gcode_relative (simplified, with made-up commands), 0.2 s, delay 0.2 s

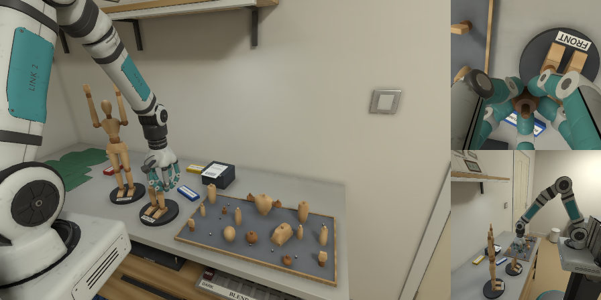R 487 2 153, 0 -1 -100, 76 65 0, 21, tips 0 -17 146, 16 -5 146, 10 15 146, -12 16 147, -18 -6 146. Camera -141 -408 600, 88 26 -41, 26 -96 -4

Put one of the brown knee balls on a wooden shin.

G91 G1 X10.6 Y28.4 Z8.5 A0.0 B0.0 C0.0 S5.9
M100 (thumb) 0.0 0.1 -0.1
M100 (index) 0.7 0.1 0.9
M100 (middle) -0.1 0.9 0.8
M100 (ring) -0.9 0.8 0.2
M100 (little) -0.9 0.0 1.0
